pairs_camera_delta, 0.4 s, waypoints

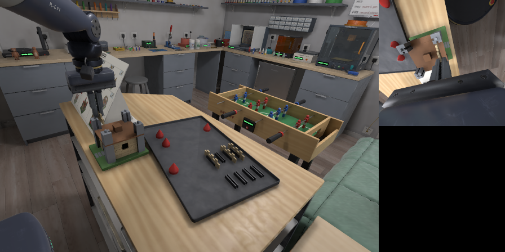R -268 -41 575, -5 87 49, -78 27 -57, 3. Base. Camera 429, 6 -87 -50

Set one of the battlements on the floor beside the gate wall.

position x=-1 y=+12 z=+7 rotation rx=+0.1 ry=-0.2 rz=+0.3 grip=-3 | base forward=+0 left=+0 turn_left=+0.0
